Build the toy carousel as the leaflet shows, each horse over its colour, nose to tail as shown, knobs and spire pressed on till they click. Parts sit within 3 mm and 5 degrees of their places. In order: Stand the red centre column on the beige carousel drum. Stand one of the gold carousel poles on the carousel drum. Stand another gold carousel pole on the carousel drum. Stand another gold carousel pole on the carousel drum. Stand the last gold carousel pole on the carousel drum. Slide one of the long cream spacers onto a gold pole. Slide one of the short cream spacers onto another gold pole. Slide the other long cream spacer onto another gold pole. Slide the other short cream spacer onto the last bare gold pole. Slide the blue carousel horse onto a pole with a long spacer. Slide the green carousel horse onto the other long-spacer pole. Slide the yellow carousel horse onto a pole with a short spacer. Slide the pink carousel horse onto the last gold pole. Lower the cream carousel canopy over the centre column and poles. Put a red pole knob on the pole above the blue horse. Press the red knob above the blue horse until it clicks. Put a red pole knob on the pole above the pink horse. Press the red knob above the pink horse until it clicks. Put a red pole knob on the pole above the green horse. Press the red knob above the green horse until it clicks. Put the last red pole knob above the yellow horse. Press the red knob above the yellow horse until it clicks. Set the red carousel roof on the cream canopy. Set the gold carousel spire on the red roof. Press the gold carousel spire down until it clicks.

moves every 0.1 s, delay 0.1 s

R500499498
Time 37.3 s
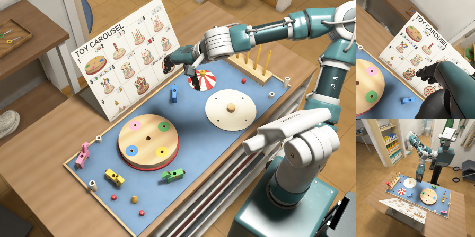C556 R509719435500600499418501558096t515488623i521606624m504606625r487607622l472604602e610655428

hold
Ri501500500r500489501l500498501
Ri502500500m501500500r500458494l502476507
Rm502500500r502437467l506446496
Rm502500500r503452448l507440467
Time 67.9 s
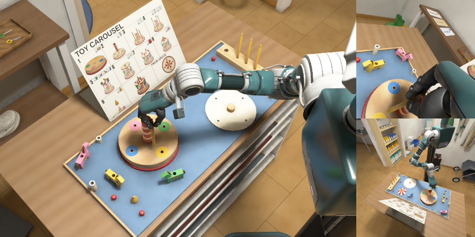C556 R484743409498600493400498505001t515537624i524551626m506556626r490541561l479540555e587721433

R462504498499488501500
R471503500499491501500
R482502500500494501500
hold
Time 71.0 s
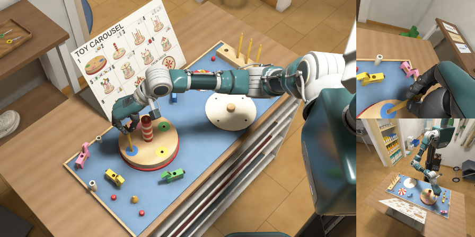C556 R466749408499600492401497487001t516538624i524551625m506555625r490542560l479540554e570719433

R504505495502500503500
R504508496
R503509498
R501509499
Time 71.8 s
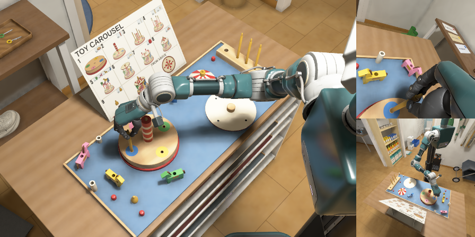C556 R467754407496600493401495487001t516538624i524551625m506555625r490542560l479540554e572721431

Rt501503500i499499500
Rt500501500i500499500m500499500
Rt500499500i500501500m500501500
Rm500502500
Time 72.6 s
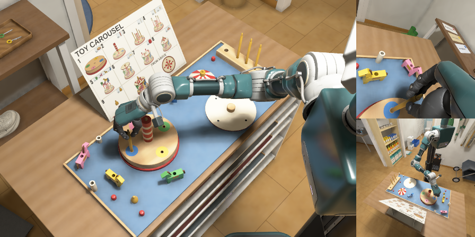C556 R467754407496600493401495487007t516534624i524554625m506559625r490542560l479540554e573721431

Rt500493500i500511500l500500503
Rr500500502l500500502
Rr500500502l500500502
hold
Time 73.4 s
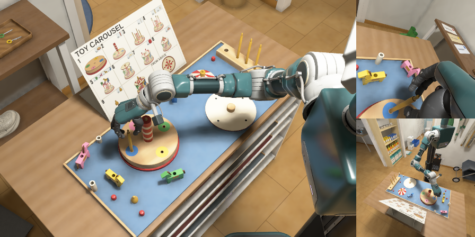C556 R467750407496600493401495487025t516526624i524567625m506567625r490542565l478540559e572721432

R519469519500507500500l501500501
R529481529500511500500r500499501e527495511
R535494535500513500500
R538501538500514499500
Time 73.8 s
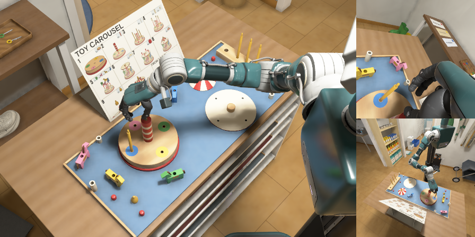C556 R476740417495600494400495499026t516526624i524567625m506567625r490540566l479539560e578717437

R538501539500514499500
R537501539500514499500
R537502539500514500500
R537502539500514500500
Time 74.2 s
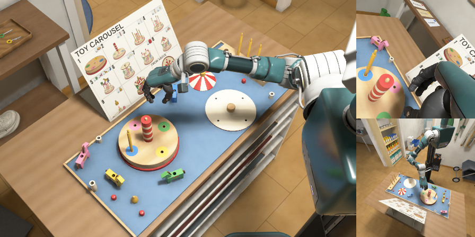C556 R492741435495600494402496520026t516526624i524567625m506567625r490540566l479539560e596716439

R537502539501514499500
R537501539501514499500
R537502539500515499500
R537502540500515499500
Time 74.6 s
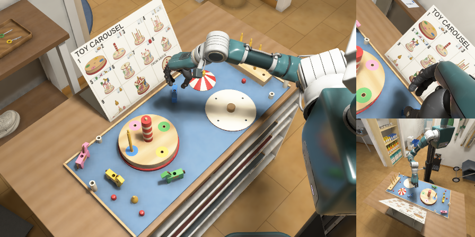C556 R507742453494600495409496540026t516526624i524567625m506567625r490540566l479539560e611714436

R537502540500514499500
R537502539500514500500
R537502539500514500500
R537501539501514499500
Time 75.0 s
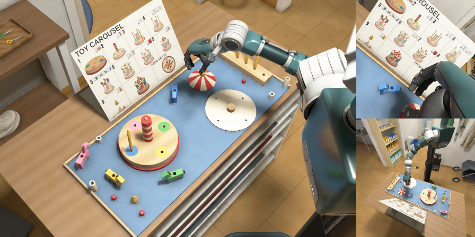C556 R523743470493600496419497559026t516526624i524567625m506567625r490540566l479539560e621713431

R536501539501514499500
R536502539500515499500
R536501539500515500500
R537501539500514500500
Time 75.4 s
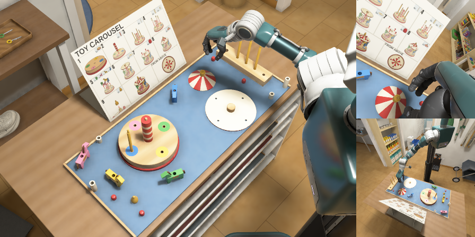C556 R539744488493600497434498575026t516526624i524567625m506567625r490540566l479539560e626712428

R537502539500514499500
R536501540501514499500
R535501539501514500500
R532501536501513500500
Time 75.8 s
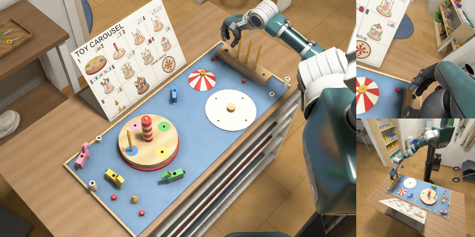C556 R555745506493600498451498587026t516526624i524567625m506567625r490540566l479539560e628711428

R529501531500512499500
R522500524500509499500
R515499517501507500500
R508499508
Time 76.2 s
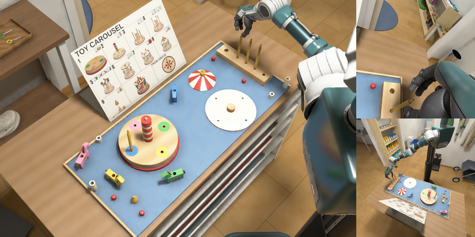C556 R566746519493600498465499594026t516526624i524567625m506567625r490540566l479539560e627709431

hold
R499500499500500499500
hold
hold
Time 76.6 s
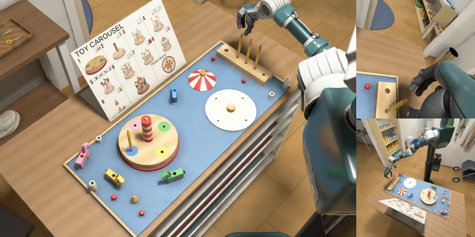C556 R567746521493600499467499595026t516526624i524567625m506567625r490540566l479539560e627709431

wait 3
R498499498
hold
R499499499
hold
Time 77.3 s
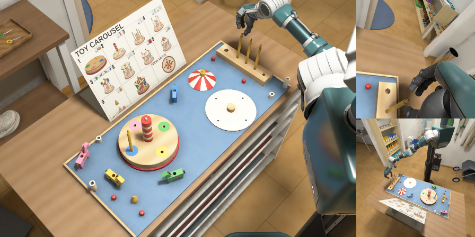C556 R567746520493600499467499595026t516526624i524567625m506567625r490540566l479539560e627709432

hold
R500509499
R501519500501501500500
R501523500
R500521499
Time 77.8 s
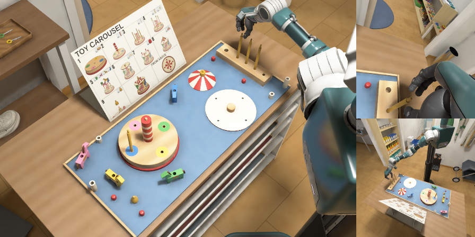C556 R567751521493600500468498595026t516526624i524567625m506567625r490540566l479539560e626710431

R499517499500500500500
R500513499
R500506499
hold
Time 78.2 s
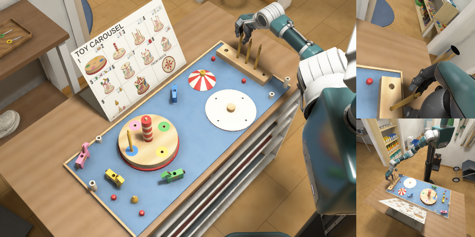C556 R567758521493600499468499595026t516526624i524567625m506567625r490540566l479539560e625713429

hold
R499500498t499504500i500494500m500495500
R498501498
R498500498t500504500i499494500m500494500
Rt500504500i499494500m500494500
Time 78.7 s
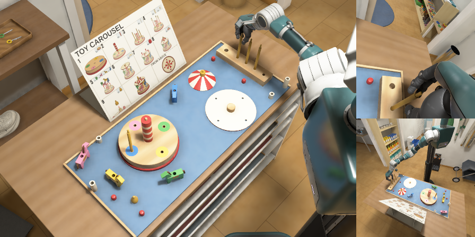C556 R567758521493600499468498595017t515530624i524562626m506563626r490540566l479539560e624713429

Rt500504500i500494500m500494500
Rt500504500i500494500m500494500
Rt500504500i500494500m500494500
Rt500504500i500495499m500494499
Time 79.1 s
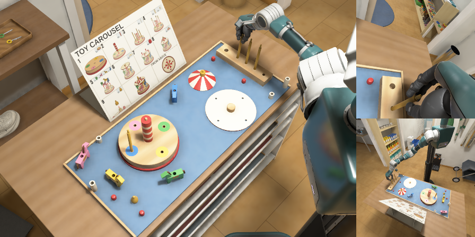C556 R567758521493600499468498595004t515535624i524554626m506554626r490540566l479539560e624713429

Rt500501500i500498499m500499499
Rt500505498i499498498m500498498r500500498l500500498
Ri499498499m500499499r500500497
Rt501506498i499497499m500497499r500500497l500500497
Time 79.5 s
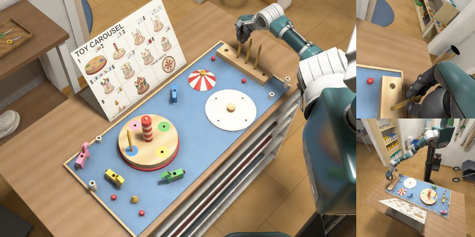C556 R567758521493600499468498595002t515535624i524552625m506553625r490540565l479539559e624713429

Rr500500497
Rl501500498
Rr500501498l500501498
hold
hold
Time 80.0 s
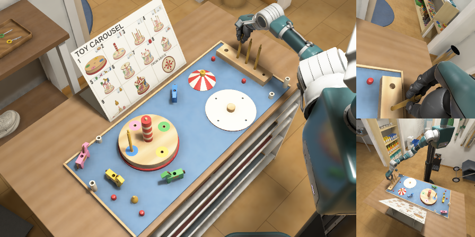C556 R567758521493600499468498595002t515536624i524552625m507553625r490540561l478540555e624713429

hold
R499498499
R499495499
R500485499
R498476496500499500500
R490473485500494500500
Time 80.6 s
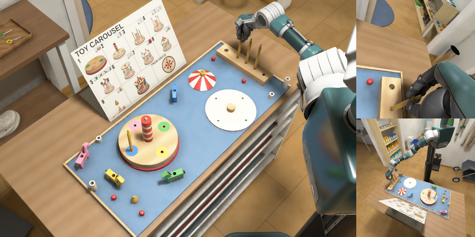C556 R567756521493600499468498595002t515536624i524552625m507553625r490541561l478540555e625712429

R482476472500489500500
R476482462500486500500
R472487457499484500500
R470490456499483500500e508496497
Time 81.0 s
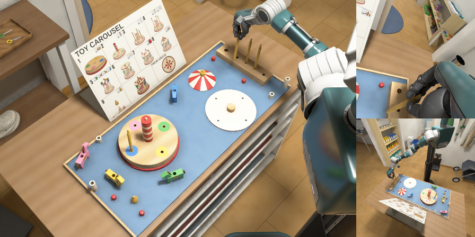C556 R561745511493600499456498590002t515536624i524552625m507553625r490541561l478540555e629711428

R470491456499482500500
R470491455499482500500
R470491455499483501500
R470492455499483501500
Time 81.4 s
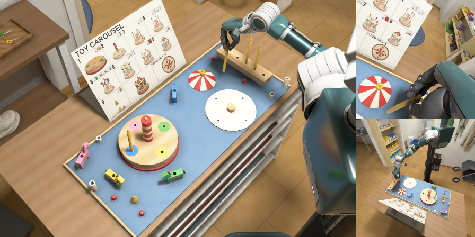C556 R549741492494600497434498575002t515536624i524552625m507553625r490541561l478540555e632709426

R470493455499482500500
R470494455500482500500
R470496455500482501500
R470498455499482501500
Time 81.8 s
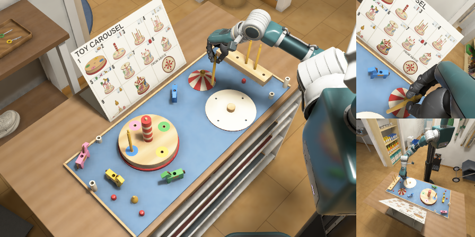C556 R536738473495600495417498556002t515536624i524552625m507553625r490541561l478540555e632709427

R470499455499483500500
R470501455500483500500
R470503455500483500500
R470505455499482500500
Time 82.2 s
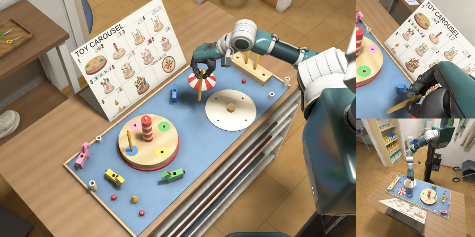C556 R524737453496600494405498532002t515536624i524552625m507553625r490541561l478540555e627709431

R471506455499482500500
R471507455499483501500
R471508455500483501500
R471508456500483501500
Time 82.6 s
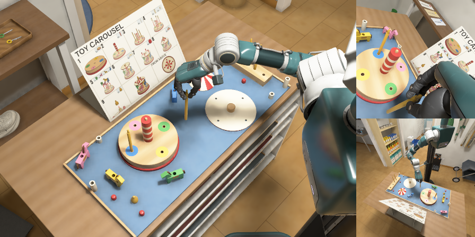C556 R511740434497600493400498506002t515536624i524552625m507553625r490541561l478540555e617710437

R472508457500483500500
R474508460499485500500i500498500r500501499
R476506464499487501500
R482505472500489501500
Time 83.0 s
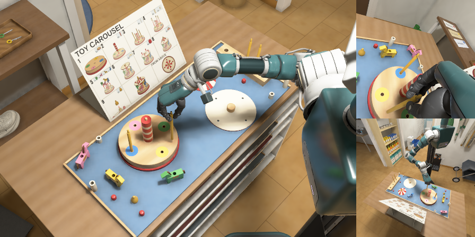C556 R499743416499600492402498481002t515536624i524553626m507553625r490541560l478540555e602712441

R488503480500492501500
R494501489
R499499495499499500500
hold
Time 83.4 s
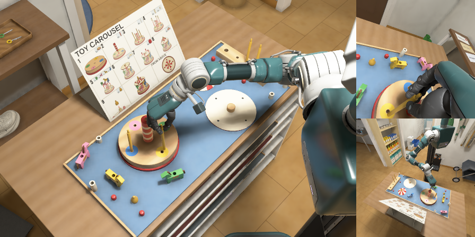C556 R493745407499600492405497470002t515536624i524553626m507553625r490542560l478540555e594713442

hold
R500500500
hold
R500501499499500502500
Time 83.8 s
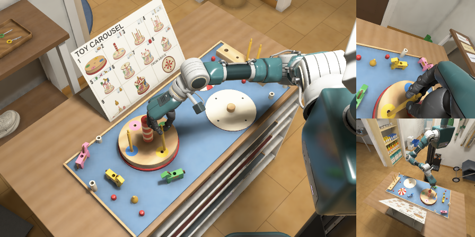C556 R493745407500600492405497469002t515536624i524553626m507553625r490542560l478540555e594713442

R499504500497500504500
R500505501497500504500
hold
hold
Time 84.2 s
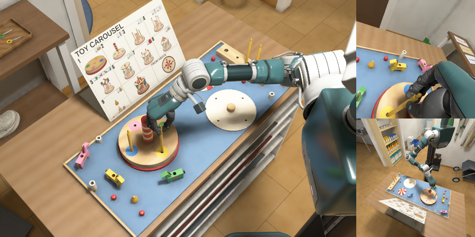C556 R493747407496599488405492470002t515536624i524553626m507553625r490542560l478540555e596714441

hold
hold
hold
R502500499
hold
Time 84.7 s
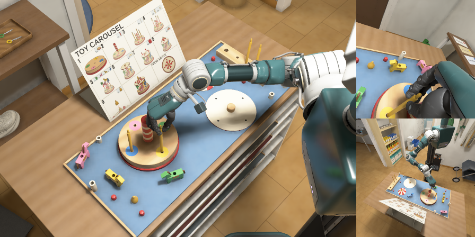C556 R493747407495599488405492470002t515536624i524553626m507553625r490542560l478540555e596714440

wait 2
R501500498
R501500497
R501501497
R501503498
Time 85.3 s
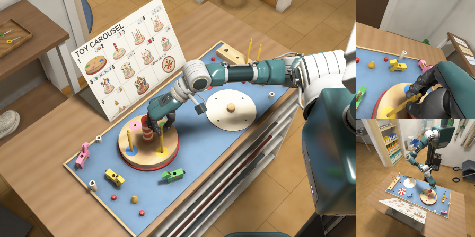C556 R493747407495599488405492470002t515536624i524553626m507553625r490542560l478540555e597714440

R501504499
R501504499t500505499i499497499
hold
hold
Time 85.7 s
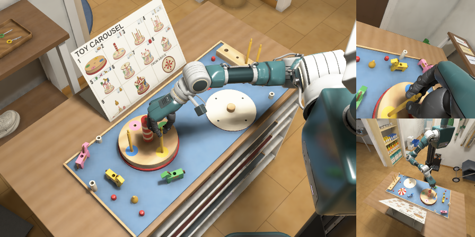C556 R493749407495599488405492470002t515536624i524552626m507553625r490542560l478540555e597715440

R501500499
hold
R501500499
R501503499500500499500
R500507500
R500509500499500499500
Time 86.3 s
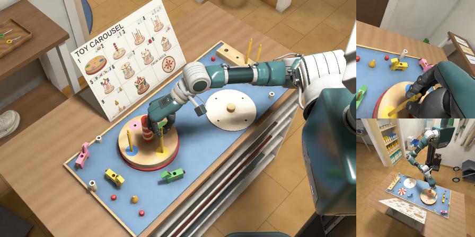C556 R493749407496599488405492470002t515536624i524552626m507553625r490542560l478540555e597715440

R500509499
R501509499500500500500
R501508499
R501505499
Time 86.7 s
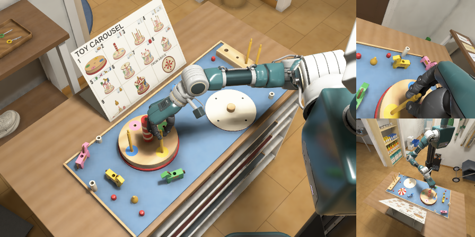C556 R493754407497599487405493470002t515536624i524552626m507553625r490542560l478540555e597716439

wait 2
Rt500503499i500498499m500499499
Rt499500500i500499500m500499500
Rt500499500i500501500m500501500
Rt500498500i500502500m500502500
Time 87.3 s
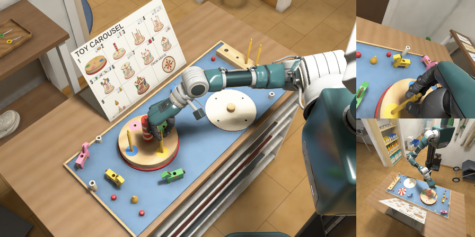C556 R493755407496599487405493470003t515535624i525553626m507553625r490542560l478540555e597716438

Rt500498500i500503500m500503500
Rt500497500i500503500m500504500
Rt500492500i499512500m500510500r500500502l500500502
Rt500492500i499512500m500511500r500498503l501499503
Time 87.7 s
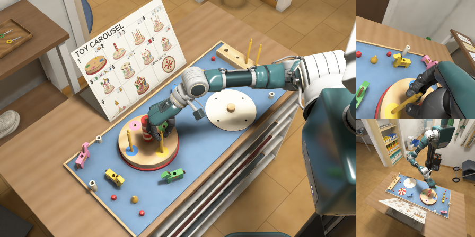C556 R493755407497599487405493470010t515532624i524556626m507557625r490542560l478540555e597716438

Rt500496500r500499505
Rr500499503l501499503
Rr500500502l500500502
Rr500500501
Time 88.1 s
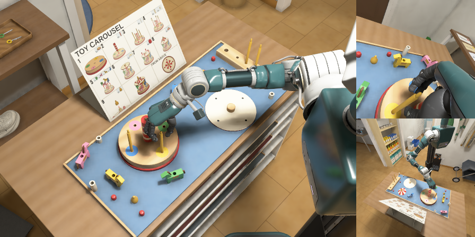C556 R493755407497599487405493470026t515526624i524567626m507567625r490540565l479539559e597716438

R501492499r500500501
R501479499
R506470505500503500500
R515469515500507500500e515491506
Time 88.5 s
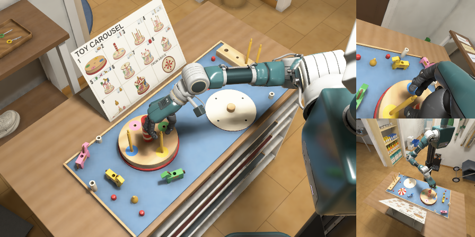C556 R493749407496599487405493470026t515527624i524567626m507567625r490540566l479539559e597715440

R524475526500512500500e528491501
R530482534501515500500e536492496
R533487538501516499500
R533489539501517499500
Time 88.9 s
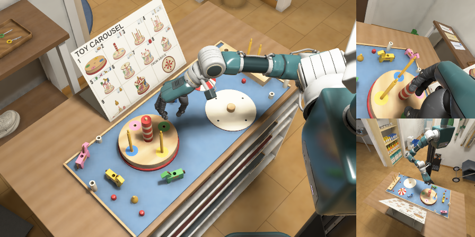C556 R503740420494599489401493488026t515527624i524567626m507567625r490540566l479539559e607711440

R533489539501517499500
R533489539501518499500
R533490540501518499500
R533492540501517499500
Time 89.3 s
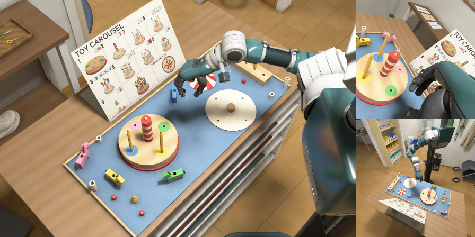C556 R517735438493599491401494514026t515527624i524567626m507567625r490540566l479539559e623709435

R533494540500517499500
R533496541500518499500
R533498541501518499500
R533500540501518499500
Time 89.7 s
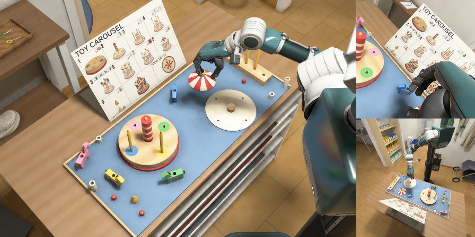C556 R533733458492599494410495543026t515527624i524567626m507567625r490540566l479539559e635707426

R532502540501518499500
R532504540501517499500
R532507540501517498500
R532509540500517498500
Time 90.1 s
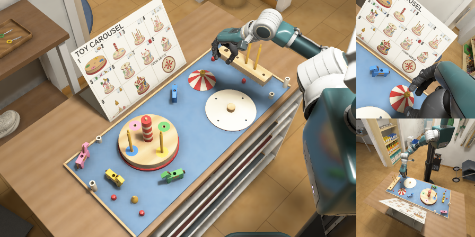C556 R546734474492600496422496562026t515527624i524567626m507567625r490540566l479539559e638707423

R532511539500517499500
R532511539501517499500
R531511539501518499500
R531511539501518499500
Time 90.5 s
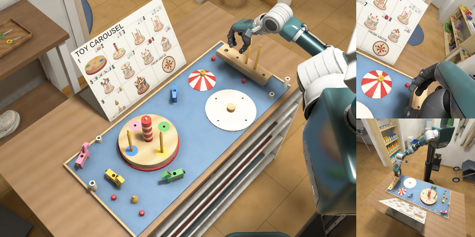C556 R562740494492600497443498582026t515527624i524567626m507567625r490540566l479539559e638708420

R529511537501516499500
R526510534501515499500
R522508528501513499500
R516506521501509499500
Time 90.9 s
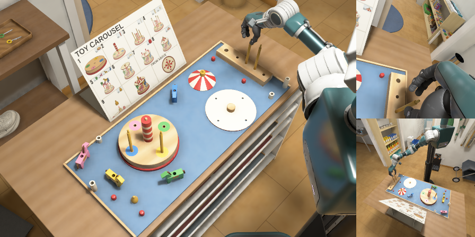C556 R572744508493600499461498592026t515527624i524567626m507567625r490540566l479539559e636709422

R510503513501506499500
hold
hold
hold
